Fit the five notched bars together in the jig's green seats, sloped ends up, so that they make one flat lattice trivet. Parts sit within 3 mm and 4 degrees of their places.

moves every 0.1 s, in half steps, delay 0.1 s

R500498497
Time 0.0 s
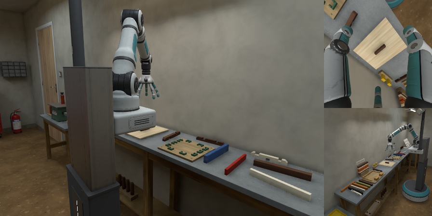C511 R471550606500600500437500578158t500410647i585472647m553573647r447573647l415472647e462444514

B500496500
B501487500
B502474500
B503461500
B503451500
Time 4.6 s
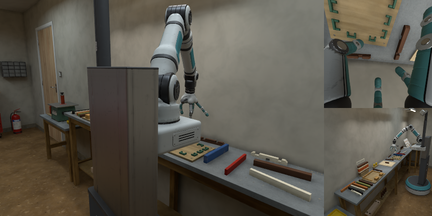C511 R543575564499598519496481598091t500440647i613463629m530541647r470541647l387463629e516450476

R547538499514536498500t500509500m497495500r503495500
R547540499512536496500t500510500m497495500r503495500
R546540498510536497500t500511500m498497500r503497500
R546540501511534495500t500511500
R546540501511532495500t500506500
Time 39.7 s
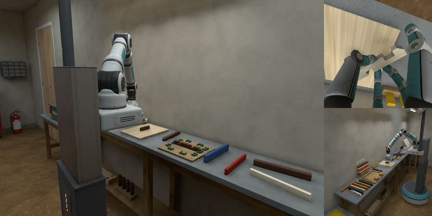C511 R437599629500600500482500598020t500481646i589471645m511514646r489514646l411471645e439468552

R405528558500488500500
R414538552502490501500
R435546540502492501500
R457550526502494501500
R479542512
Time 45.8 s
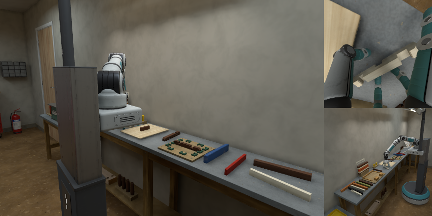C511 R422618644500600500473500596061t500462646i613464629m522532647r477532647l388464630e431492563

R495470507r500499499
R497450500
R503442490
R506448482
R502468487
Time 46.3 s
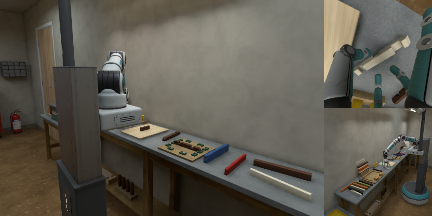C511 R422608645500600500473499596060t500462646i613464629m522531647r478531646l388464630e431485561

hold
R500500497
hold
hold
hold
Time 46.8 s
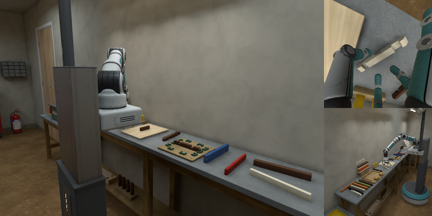C511 R422605644500600500473500596060t500462646i613464629m522531647r478531646l388464630e431484560

R501496496
hold
R501496496
hold
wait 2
R506486502t500502500m499498500r501498500
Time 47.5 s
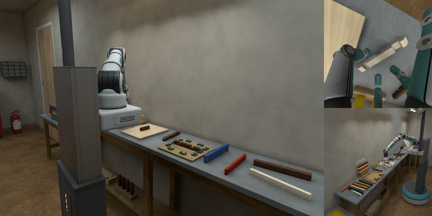C511 R422605644500600500473500596060t500462646i613464629m522531647r478531646l388464630e432483560

R515478506t500504499i499500501m498497499
R528486515t500501500i501500500m499499500r500499500
R538500522t500502500m499498500r501499500
R530510516t500499500m500500501
R514514505
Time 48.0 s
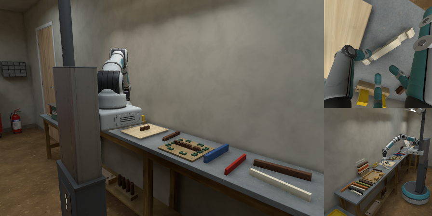C511 R429604648499600500473500596055t500465646i612464630m521529647r479529646l388464630e435486562

R501508498t500499500
Rm500500499
hold
hold
R500504497t500501500m499499500r500499500
R500514497t500504500m497496500r502496500
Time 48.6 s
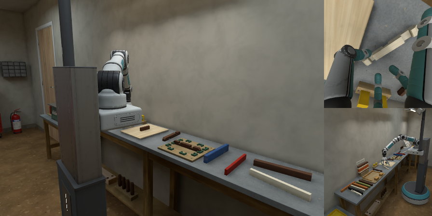C511 R430605648500600500473500596055t500464646i612464630m521529646r479529646l388464630e435487562

R500524497t500507500m495493500r504494500
R500532497t500510500m494491500r506492500
R501534496t500511500m493491500r507491500
R500528497t500511500m493491500r507491500
R500520497t500511500m493490500r507491500
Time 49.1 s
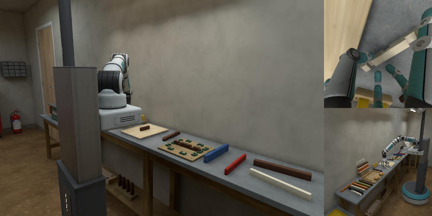C511 R430614648500600500473500596032t500476646i612464630m514519647r486520647l388464630e435493564

R498512496t500502499i501499499m499498499r502498499
Rt500509495i499500501m495492495r505492495l503501503
R501500496t500518488i496501503m491486489r509486490l506502505
Rt500524484i493502506m488482486r512483487
Ri494502505m490483488r510484489l506502505
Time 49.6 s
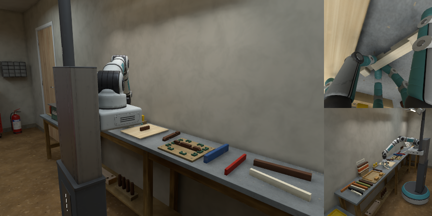C511 R430616648500600500473500596016t500483645i609465633m508513645r492513644l392465633e435495564

Ri494502505m492483489r507484490l506502505
Ri494502505l506502505
R500494497i494502504m493483489r506484490l506502504
R500482497500500497500i497501502l506502504
R498464496500502497500
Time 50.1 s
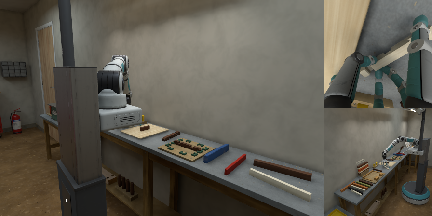C511 R430616648500600500473500596015t500483645i599468641m507513644r493513644l400468640e435494564

R504438491500508500500m494482489r505483490l505501503
R517418480500516500500
R540420455500526500500
R559434431500534500500
R571452418499540502500m495482490r504483491l502501501
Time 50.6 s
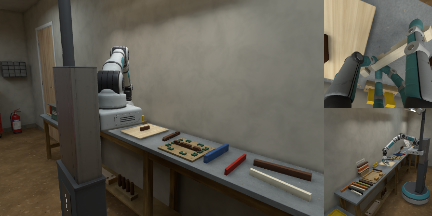C511 R436599641501600500488500599015t500483645i597468642m507513644r493513644l406469643e439474556

R577470412499546502500
R578482411498550499500
R578490411498552499500m496481489l501501501
R579494409498556499500
R579496409500558500500t500523484i503499498r503482490l501500500
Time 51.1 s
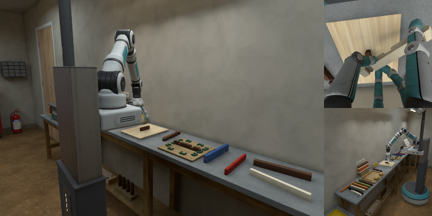C511 R457593617500600500535500594015t500483645i597469642m507513645r493513644l407470644e449458543

R579498409500560500500m496481489l499500499
R579498409498562499500
R578498411498564499500m497481489r502482490l502500500
R578498411500564500500
R579498409500562500500r502482491l503501501
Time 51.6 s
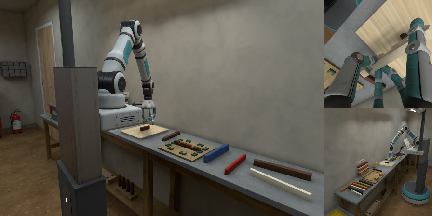C511 R477593595500600500578500562015t500483645i598468641m507513645r493513644l408470644e458451533

R581496410498562499500
R579498409498562499500
R579498409498562499500m498481490r501482491
R579498409498560499500
R580498412498558499500
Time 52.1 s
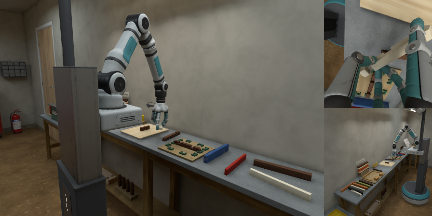C511 R502593568499600499600501500015t500483645i598468641m508513645r492513644l410471645e470446519

R578498411500556500500
R579500409501552498500
R579504409500548497500m499480490r500482491
R578508411498546499500
R576516417498540499500
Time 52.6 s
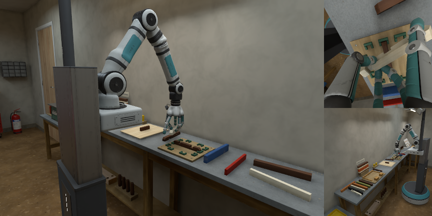C511 R522593546499600500589501455015t500483645i598468641m508513645r492513644l410471645e478445510

R570526422498532499500
R556534439498524499500m500480490r499482492
R537538455498516499500
R520534475500508497500
R507526490
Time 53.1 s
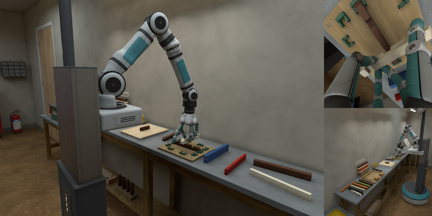C511 R539602526499600500572501430015t500483645i598468641m508512645r492512645l410471645e493452504

R501512498m501480490r498482492
R498502499
R498498499500500500500
hold
R500500500
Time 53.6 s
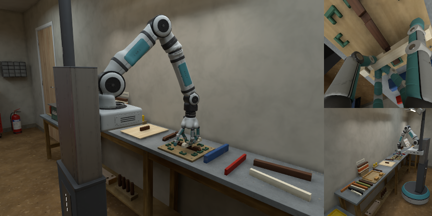C511 R540605526499600500572500430015t500483645i598468641m508512645r492512645l410471645e494454504

R500508497504500501500t500524483r497482492
R501516496507500500500
R501520496
R500520497m502480490r496482492
R498516499
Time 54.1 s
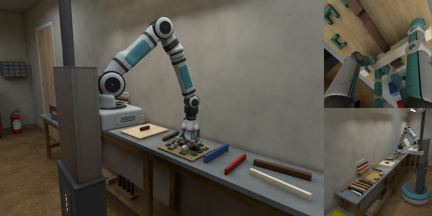C511 R540610526499600503572503430015t500482645i598468641m508512645r492512645l410471645e497456505

R498514499
R498512499
R500510497
R498510499m503480491r495483492
R498508499
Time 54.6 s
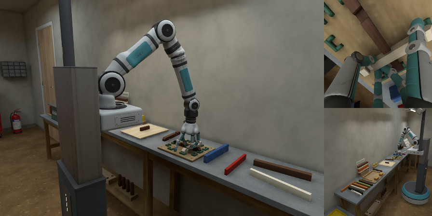C511 R540613526499600503572502430015t500482645i598468641m508512644r491512645l410471645e500459506

R498504499
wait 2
R498498499
R500492500t500525483m504481491r495483493
R500486500
R498478499
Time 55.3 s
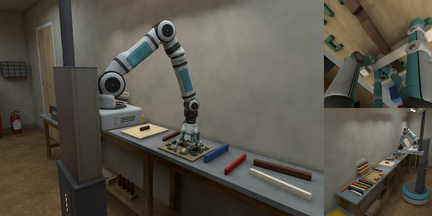C511 R540612526499600503572502430015t500482645i598468641m508512645r490512644l410471645e499458505

R498476499
R500476497
R500480497m505480491
R500484497
R498488499
